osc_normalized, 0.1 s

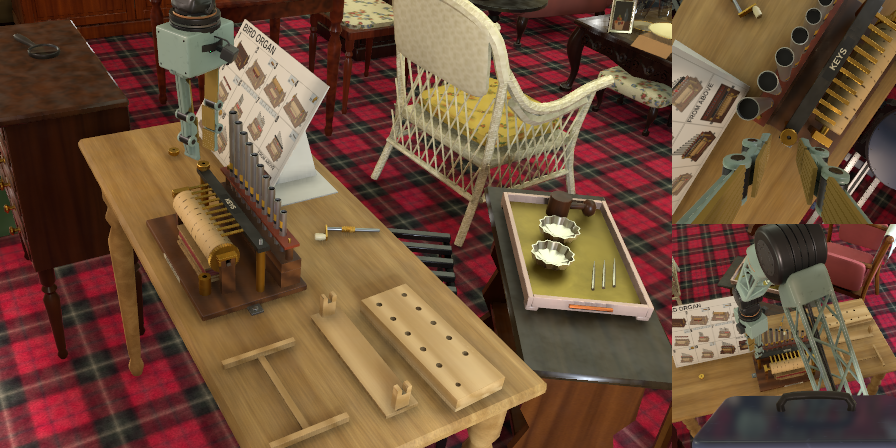R 733 187 954, 0 0 -100, -91 -41 0, 37. Camera 295 -1013 1648, 44 69 -57, 86 -50 7

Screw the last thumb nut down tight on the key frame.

[0.013, 0.119, -0.018, 0.001, -0.001, 0.172, 0.56]
